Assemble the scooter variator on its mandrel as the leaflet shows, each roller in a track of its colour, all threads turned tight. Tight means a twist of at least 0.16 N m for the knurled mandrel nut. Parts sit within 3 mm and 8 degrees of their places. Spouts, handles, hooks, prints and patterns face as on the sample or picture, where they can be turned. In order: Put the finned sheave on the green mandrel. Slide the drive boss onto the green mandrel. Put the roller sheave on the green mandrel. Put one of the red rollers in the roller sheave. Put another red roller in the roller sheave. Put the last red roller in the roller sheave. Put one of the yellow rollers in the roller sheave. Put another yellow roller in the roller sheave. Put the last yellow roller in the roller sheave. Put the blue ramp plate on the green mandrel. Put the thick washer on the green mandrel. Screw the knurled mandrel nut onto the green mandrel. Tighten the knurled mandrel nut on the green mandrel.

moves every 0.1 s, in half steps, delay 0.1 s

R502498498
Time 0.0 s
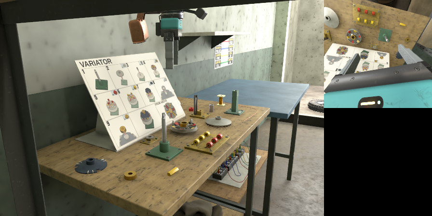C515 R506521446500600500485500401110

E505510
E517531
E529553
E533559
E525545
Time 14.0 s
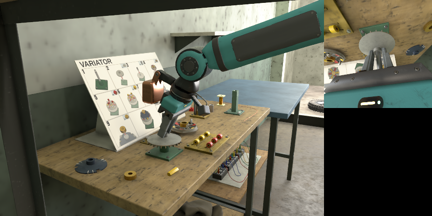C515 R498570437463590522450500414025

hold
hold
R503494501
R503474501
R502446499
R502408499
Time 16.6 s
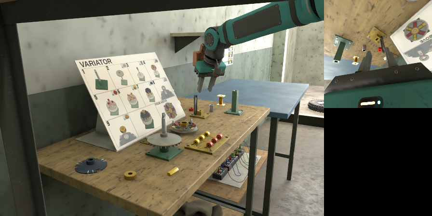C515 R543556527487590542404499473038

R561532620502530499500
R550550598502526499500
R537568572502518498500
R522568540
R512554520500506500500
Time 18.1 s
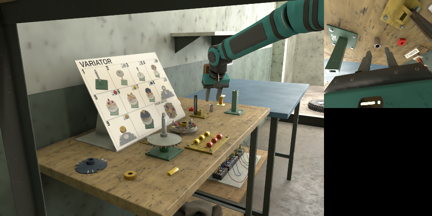C515 R553571547495590544401500490038

hold
hold
R500512502
R499526506
R499536508
R499536506
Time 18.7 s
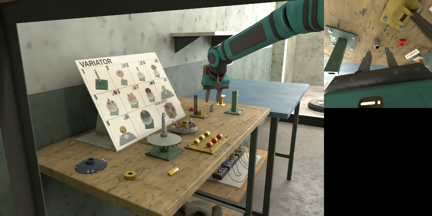C515 R553574548495590544401500490038

R500530502
R502522500
R502512500
hold
hold
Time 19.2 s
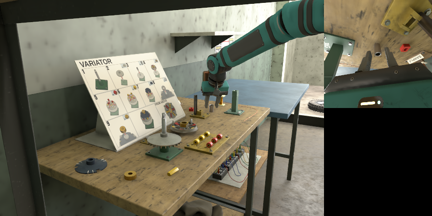C515 R553580549495590544401500490038

hold
R500496498500500500479
hold
hold
R502498498500500500497
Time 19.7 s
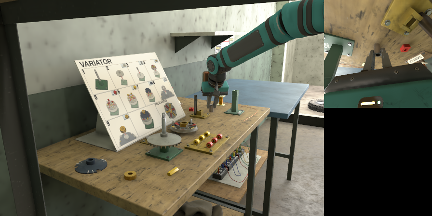C515 R553580549495590544401500490019

R502494496
R502474496
R499448492
R491418475502496500500
R479402454502490500500
R464410424500484500500
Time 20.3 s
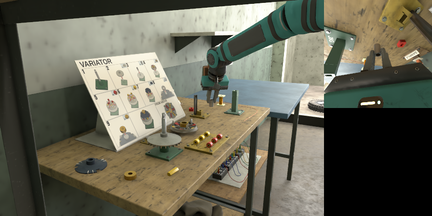C515 R551569546494590544401500487019

R454432401500478500500
R447456387500474500500
R443468379500472500500
R442474376500472502500
R443478374499472502500
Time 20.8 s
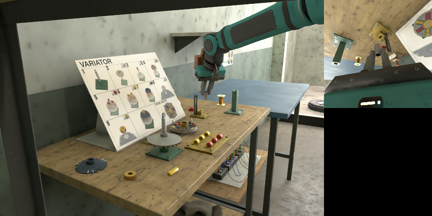C515 R540559522487590543405501470019

R441480374499472502500
R442478374500472500500
R442478374498472499500
R442478374498472499500
R441478373497472501500
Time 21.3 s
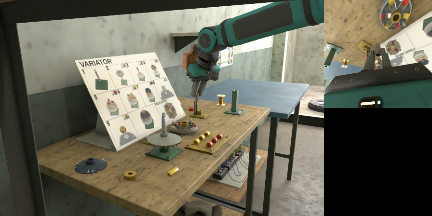C515 R526554493478590538414501449019

R440478374499472502500
R442478374499472502500
R441480373499472502500
R441478374499472502500
R440478374499472502500
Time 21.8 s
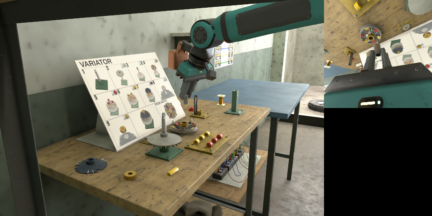C515 R514550469471590534425501434019

R440478375499472502500
R441478377499472501500
R445480386499474501500
R452482398499476501500
R464486421498482501500
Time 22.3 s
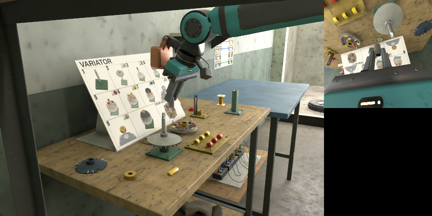C515 R501546442465590527440501420019

R473490442498488501500
R487494468
R494496485498496501500
R499496496
hold
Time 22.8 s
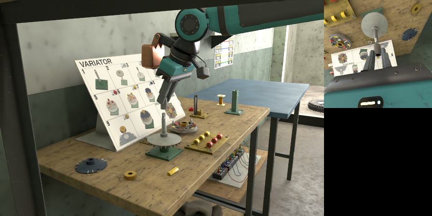C515 R498545437463590525444500417019

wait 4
R503498501
hold
hold
hold
R500506500
R500512500
R500518500
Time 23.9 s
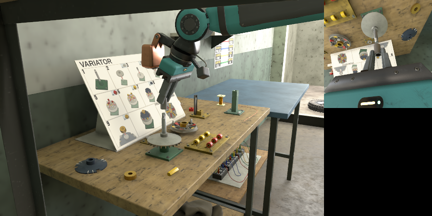C515 R498546437463590525444500417019

R503518501
R503520501
R503520501
R502524499
R502530499
